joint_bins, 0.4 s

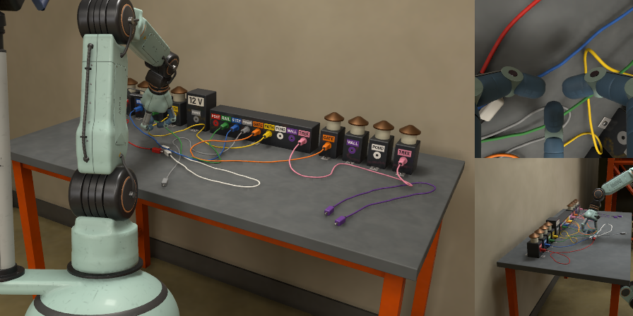R joints 12 -1 109 28 42 -6, 508 -33 62, 38 19 -90, 86 -44 27, 18, tips 0 -17 133, 14 9 133, -15 8 132. Torso joints 17. Base. Camera -1051 -278 582, 93 -1 -37, -1 -100 2

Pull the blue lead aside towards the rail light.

130 131 135 145 116 143 32 128 128 128 128 128 128 128 128 128 128 128 128 128
